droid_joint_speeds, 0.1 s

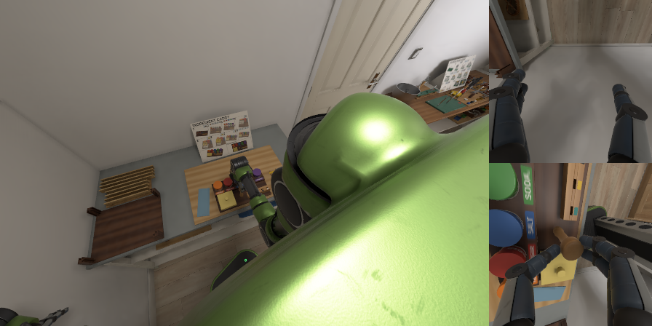R joints 21 -3 94 4 -71 170, 411 -346 134, -34 7 -94, -92 18 34, 28, tips 0 -24 145, 12 22 147, -12 22 147. L joints 35 10 96 -39 -111 -75, 407 530 243, 11 8 -99, -86 50 -6, 126, tips 0 75 145, 12 -74 147, -12 -74 147. Torso joints 835. Base. Head -45 55. Camera 85 -50 1030, 40 -40 -82, -70 -71 0

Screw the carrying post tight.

[-0.04, 0.01, 0.00, 0.17, -0.04, -0.51, 0.74, 0.000, -0.017, 0.001, 0.000, 0.015, 0.000, 0.000, 0.015, 0.001, 0.00, 0.00, 0.00, 0.00, 0.00, 0.00, 0.00, 0.000, 0.000, 0.000, 0.000, 0.000, 0.000, 0.000, 0.000, 0.000, 0.000, 0.000, 0.000, 0.00, 0.00, 0.00]
